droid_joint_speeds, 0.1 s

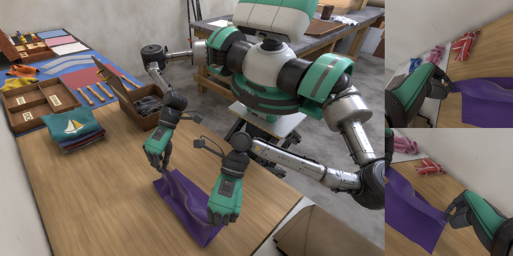R joints 92 43 -91 117 45 -63 74, 516 -28 96, 7 15 -99, 97 21 10, 0, tips 15 42 122, 17 54 123, 7 45 63, -10 43 56, -22 41 51. L joints 66 53 -62 122 32 -98 84, 512 204 91, 8 3 -100, -88 -46 -8, 0, tips 15 -44 122, 16 -57 124, 7 -45 63, -11 -43 56, -22 -42 51. Torso joints 225. Base. Camera 749 384 641, -51 -59 -63, -75 66 0

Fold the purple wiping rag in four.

[0.04, -0.15, 0.03, -0.26, -0.09, -0.02, -0.08, 1.00, 0.000, 0.000, 0.000, 0.000, 0.000, 0.000, 0.000, 0.000, 0.000, 0.000, 0.000, 0.000, 0.000, 0.000, 0.000, 0.07, -0.03, 0.05, -0.17, 0.02, 0.27, -0.28, 1.00, 0.000, 0.000, 0.000, 0.000, 0.000, 0.000, 0.000, 0.000, 0.000, 0.000, 0.000, 0.000, 0.000, 0.000, 0.000, 0.000, 0.000, 0.000, 0.00]
